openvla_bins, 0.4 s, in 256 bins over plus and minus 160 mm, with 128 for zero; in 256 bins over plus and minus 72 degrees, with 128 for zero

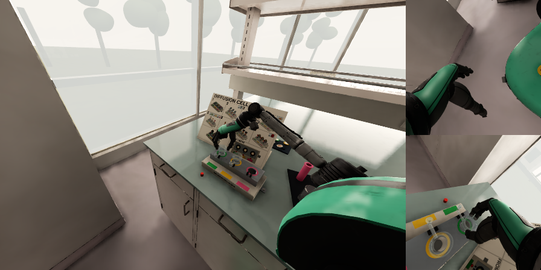R 95 57 646, -10 86 50, -98 -17 9, 34, tips 15 22 124, 24 72 126, 7 70 125, -10 43 55, -22 42 51. L -359 862 339, -12 92 36, 47 37 -80, 96, tips 15 12 123, 21 -106 124, 4 -106 125, -13 -107 122, -28 -104 102. Base. Head -32 28. Camera 1344, 5 -84 -54

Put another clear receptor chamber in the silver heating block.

128 127 128 128 128 128 106 127 112 131 129 139 130 128 135 130 128 128 128 128 128 128 128 128 128 128 128 128 255 128 128 128 128 128 128 128 128 128 128 128 128 128 128 128 128 128 128 128 128
